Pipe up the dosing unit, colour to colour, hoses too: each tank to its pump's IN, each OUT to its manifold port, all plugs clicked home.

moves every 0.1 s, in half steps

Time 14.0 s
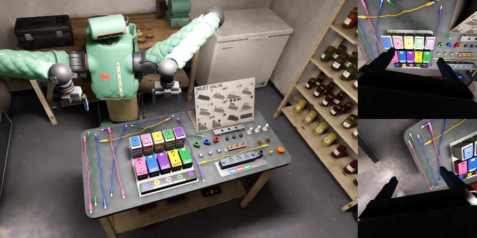C550 R391720439500600500599500512110e273684480 L500720459500600500599500512110e559656572

R498498503 L498496503
hold
L499494502
R497498501 L497492501
Re503500492 L496488502e495488485
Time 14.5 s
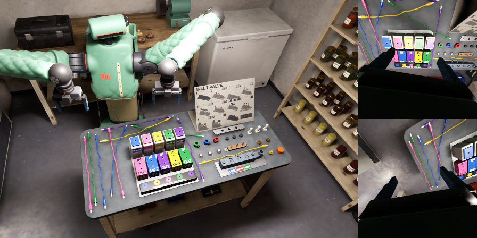C550 R391720439500600500599500512110e273684480 L500719459500600500599500512110e559656572

L496486502e495484485
Re501494491 L498482503e498482484
Re501496491 L498482503e498484484
Re501492491 L499478502e495480485
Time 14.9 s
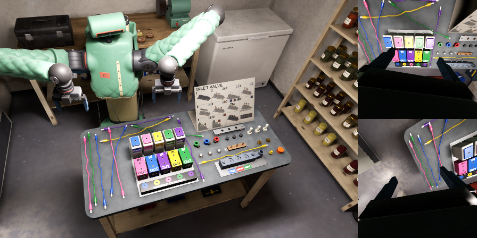C550 R391720439500600500599500512110e273682480 L500716459500600500599500512110e559653572

Re502492489 L499476502e495476485
Re500490488 L498472503e495474485
Re500488488 L496470502e497472483
Re500486488 L496468502e497470483
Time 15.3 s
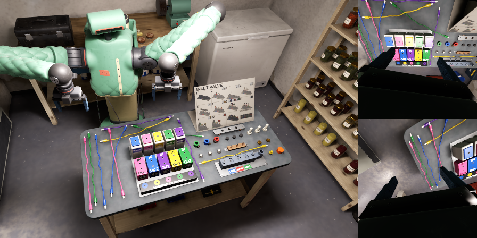C550 R391720439500600500599500512110e272679479 L500711459500600500599500512110e559648572

Re500484488 L498464503e497466483
R498500503e500484488 L498462503e495464485
Re500484488 L498462503e495462485
Re502484487 L497460501e497462483
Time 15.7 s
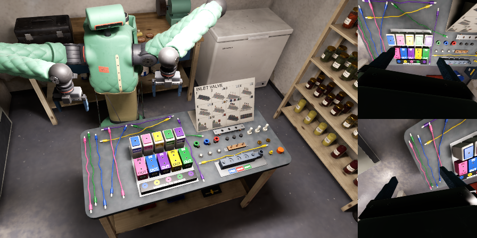C550 R391720439500600500599500512110e271675478 L500704459500600500599500512110e559641572

Re502480487 L497458501e497458483
Re502480487 L498458503e497458483
Re502478487 L498454503e495456485
Re502480487 L498452503e495456485
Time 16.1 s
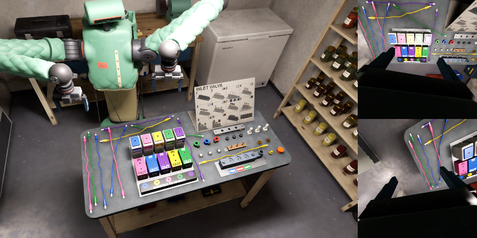C550 R391720439500600500599500512110e271669477 L500695459500600500599500512110e559633572

Re502480487 L498450503e494454484
Re503480485 L498450503e495454485
Re503480485 L496450502e495454482
Re503480485 L497448501e495454482
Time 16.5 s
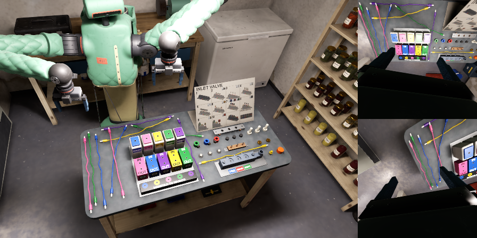C550 R391720439500600500599500512110e270664475 L500685459500600500599500512110e559624572

Re503480485 L499446502e494452484
Re503478485 L498448503e495454485
Re504476486 L498450503e495452485
Re504478486 L498452503e495454482
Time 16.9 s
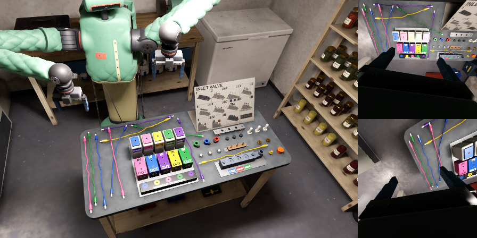C550 R391720439500600500599500512110e270659473 L500676459500600500599500512110e559615572

Re504480486 L498454503e495454482
Re504480486 L496454502e495456482
Re504480486 L496454502e495454482
Re504480486 L498454503e495456482
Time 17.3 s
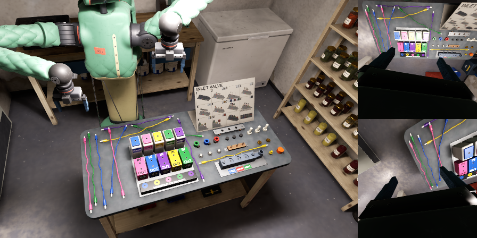C550 R391720439500600500599500512110e270654472 L500667459500600500599500512110e559606572

Re504480486 L498452503e497456483
Re506480487 L498452503e495456482
Re506482487 L498458503e495458482
Re506482487 L498458503e495458482
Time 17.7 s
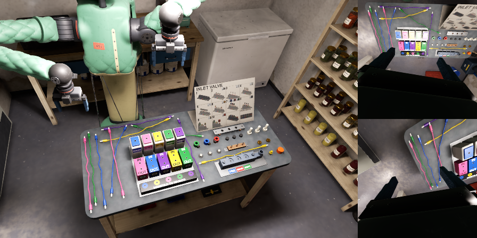C550 R391720439500600500599500512110e270648470 L500658459500600500599500512110e559597572

Re507482486 L498458503e496458481
Re507482486 L496456502e496456481
Re507480486 L496454502e496454481
Re507480486 L498454503e495454482
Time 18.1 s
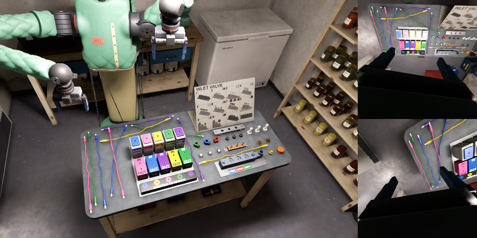C550 R391720439500600500599500512110e270643468 L500650459500600500599500512110e559588572

Re507480486 L498456503e495454482
Re507480486 L498456503e496454481
R498496503e509478487 L498460503e497454479
Re509480487 L498462503e496458481
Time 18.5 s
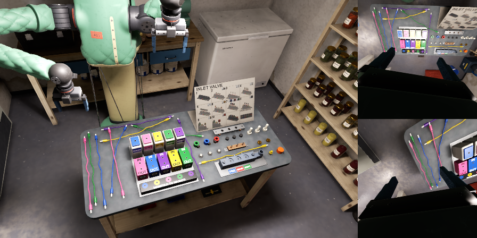C550 R391720439500600500599500512110e271638467 L500642459500600500599500512110e559579572

Re508486488 L496464502e494462480
Re508490488 L496466502e494468480
Re507490490 L496466502e493470481
Re507490490 L498470503e495472482
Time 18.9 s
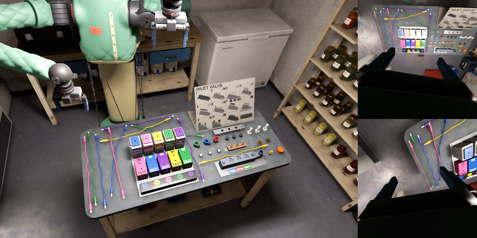C550 R391720439500600500599500512110e271634465 L500635459500600500599500512110e559573572

R498496503e507492490 L498472503e495474482
Re507492490 L498474503e496476481
L498478503e494480480
L498482503e493482481
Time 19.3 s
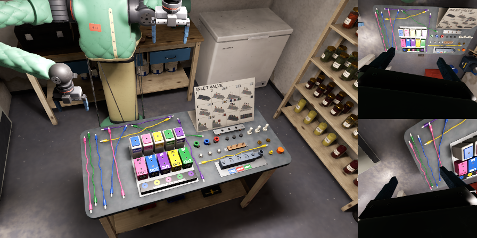C550 R391720440500600500599500512110e272632464 L501631459500600500599500512110e559568572

R497496501 L496484502e493486481
L496484502e493488481
Le494492480
L498492503
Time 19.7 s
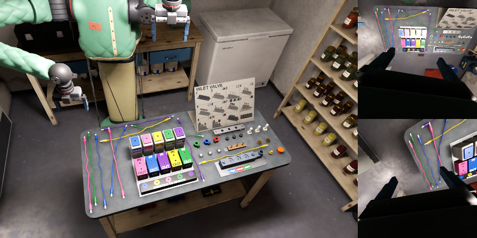C550 R391720439500600500599500512110e272631464 L500629459500600500599500512110e559566572

hold
hold
hold
B500502500
B500508500
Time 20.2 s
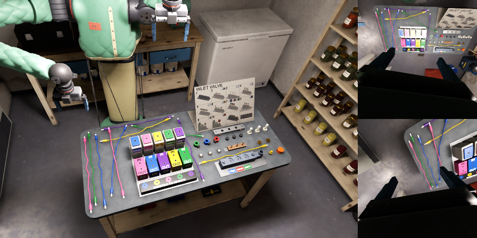C550 R391720439500600500599500512110e272631464 L501629459500600500599500512110e559566572

B501516501
B501525501
B502532501
B502539501
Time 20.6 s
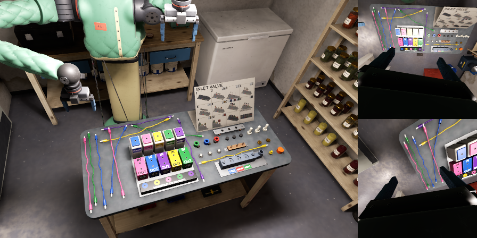C550 R402720440500600500599500512110e282631464 L511629460500600500599500512110e569566573

L507498504 B502545502
B502549502
B502553502
B502556502
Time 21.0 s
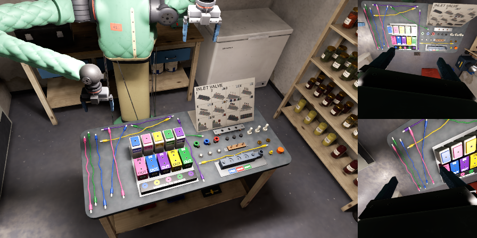C550 R424720442500600500599500512110e301631465 L533629462500600500599500512110e588566575

B502557503
B503557503
B503557503
B502554502
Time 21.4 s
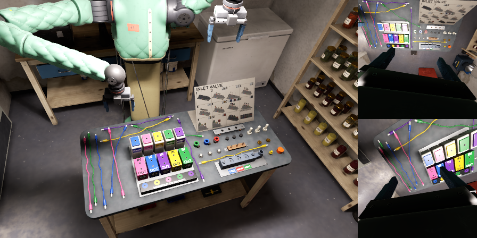C550 R448720443500600500599500513110e326631466 L558629465500600500599500513110e611566578

B502551502
B502546502
B502541502
B501534501
